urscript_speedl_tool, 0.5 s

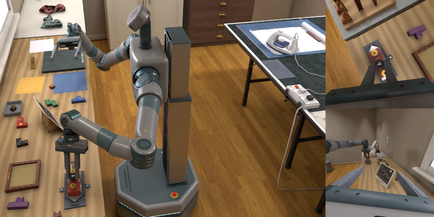R -548 934 1790, -5 23 -97, -99 11 8, 128. L -382 1133 1079, -5 95 -30, -99 0 14, 28. Base. Camera 2016, 0 58 81, 100 -1 0

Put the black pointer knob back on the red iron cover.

speedl(in_tool([0.000, 0.000, 0.000, 0.00, 0.00, 0.00]), a=5) # right
rq_move(0) # right
speedl(in_tool([-0.006, 0.002, 0.017, 0.00, 0.00, 0.02]), a=5) # left
rq_move(209) # left
set_base([0.000, 0.000, 0.000])
